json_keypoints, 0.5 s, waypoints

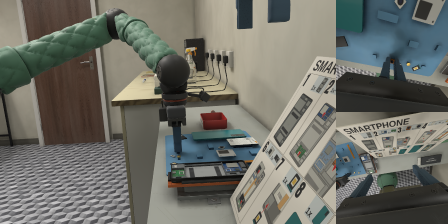R 772 -298 1177, 0 0 -100, 0 -100 0, 110. L 684 110 874, 0 0 -100, -2 -100 0, 11. Camera 643 -675 1147, 2 98 -22, 100 -4 -6
{"right": {"points": [772.0, -298.4, 1296.5, 771.8, -233.4, 1176.5, 771.8, -363.4, 1176.6]}, "left": {"points": [684.1, 110.3, 994.3, 684.2, 94.4, 874.4, 684.7, 125.5, 874.3]}}

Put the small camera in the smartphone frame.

{"right": {"points": [771.6, -298.0, 1296.7, 771.5, -233.1, 1176.6, 771.5, -363.1, 1176.8]}, "left": {"points": [689.7, 96.6, 1021.4, 689.9, 82.0, 901.5, 690.4, 110.6, 901.4]}}
